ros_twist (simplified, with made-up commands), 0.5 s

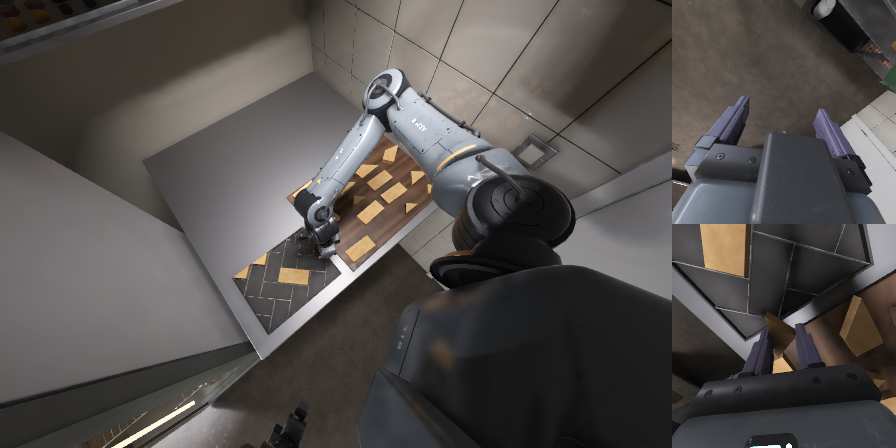R 315 -240 79, 0 0 -100, 69 -73 0, 33. L 170 250 37, 0 0 -100, 0 -100 0, 94. Base. Head -64 67. Camera 185 -52 842, 17 -35 -92, -90 -43 0

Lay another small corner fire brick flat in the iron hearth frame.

right_twist: {linear: {x: 0.079, y: 0.285, z: -0.001}, angular: {x: 0.01, y: -0.01, z: -1.13}}
right_gripper: {position: 0.026}
left_twist: {linear: {x: 0.000, y: 0.000, z: 0.000}, angular: {x: 0.00, y: 0.00, z: 0.00}}
left_gripper: {position: 0.094}
cmd_vel: {linear: {x: 0.000, y: 0.000}, angular: {z: 0.000}}
head: {pan: 0.00, tilt: 0.00}
